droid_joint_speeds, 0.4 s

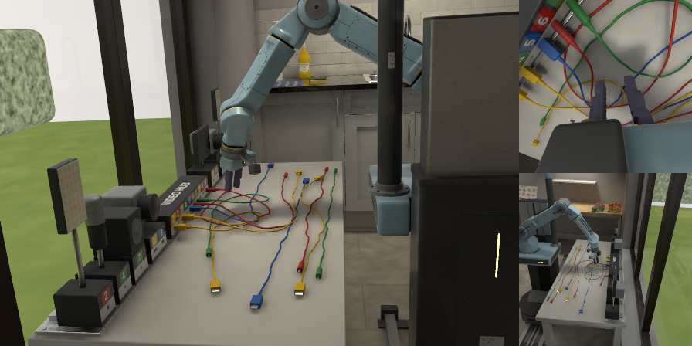R joints -78 52 13 95 -43 30 46, 119 586 80, 10 19 -98, 88 -48 -1, 25. Torso joints 518. Base. Camera -1181 291 469, 95 16 -26, 15 -99 -6

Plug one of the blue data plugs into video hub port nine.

[0.22, -0.13, -0.35, 0.34, 0.25, -0.28, 0.55, 0.66, 0.002, 0.000, 0.000, 0.000]
